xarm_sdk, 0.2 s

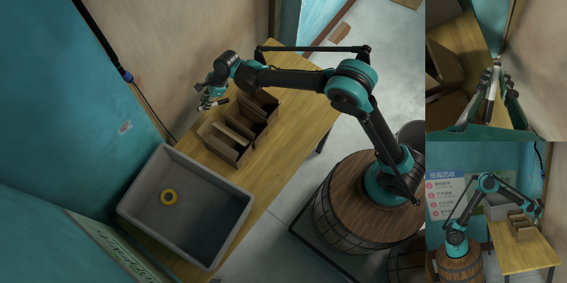R 935 141 84, 20 42 -88, 83 -55 -7, 15. Camera 345 534 1537, 30 -19 -93, -76 -64 -11
arm.set_servo_cartesian([935.4, 141.0, 83.9, -175.3, -27.6, 54.5])
arm.set_gripper_position(113)

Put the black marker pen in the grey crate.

arm.set_servo_cartesian([937.9, 167.9, 131.3, -175.4, -27.9, 54.4])
arm.set_gripper_position(56)
